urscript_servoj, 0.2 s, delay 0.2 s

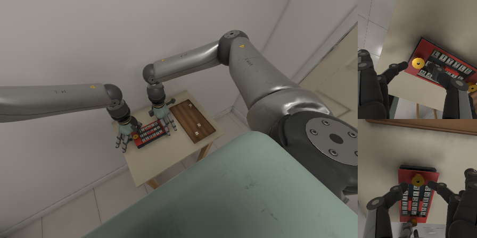R joints 88 33 -109 97 -71 -3 -36, 514 -169 877, -1 0 -100, -98 -17 1, 37, tips 0 -27 144, 23 91 138, 0 27 146, -23 91 138. L joints 99 2 -125 87 -56 10 -70, 512 -3 876, 1 1 -100, 40 -91 0, 37, tips 0 29 145, 23 -92 138, 0 -26 146, -23 -90 139. Torso joints 788. Base. Head -31 56. Camera 117 -38 1503, 48 -29 -83, -52 -85 0
servoj([1.5427, 0.5676, -1.8968, 1.6934, -1.2383, -0.0594, -0.6262]) # right
rq_move(180) # right
set_thumb([0.000, -0.027, 0.144]) # right
set_index([0.023, 0.091, 0.138]) # right
set_middle([0.000, 0.027, 0.146]) # right
set_ring([-0.023, 0.091, 0.138]) # right
servoj([1.7217, 0.0358, -2.1792, 1.5253, -0.9785, 0.1666, -1.2303]) # left
rq_move(180) # left
set_thumb([0.000, 0.029, 0.145]) # left
set_index([0.023, -0.092, 0.138]) # left
set_middle([0.000, -0.026, 0.146]) # left
set_ring([-0.023, -0.090, 0.139]) # left
set_torso([0.788])
set_base([0.000, 0.000, 0.0000])
set_head([-0.5478, 0.9724])

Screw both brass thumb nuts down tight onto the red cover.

servoj([1.7184, 0.6147, -1.9732, 1.8107, -1.2401, 0.0489, -0.5670]) # right
set_thumb([0.000, -0.028, 0.145]) # right
set_index([0.023, 0.102, 0.129]) # right
set_middle([0.000, 0.027, 0.147]) # right
set_ring([-0.023, 0.102, 0.130]) # right
servoj([1.8305, 0.1098, -2.1246, 1.6485, -1.0344, 0.2087, -1.2010]) # left
rq_move(178) # left
set_thumb([0.000, 0.030, 0.144]) # left
set_index([0.023, -0.102, 0.130]) # left
set_middle([0.000, -0.026, 0.147]) # left
set_ring([-0.023, -0.102, 0.130]) # left
set_torso([0.784])
set_base([0.000, 0.000, 0.0001])
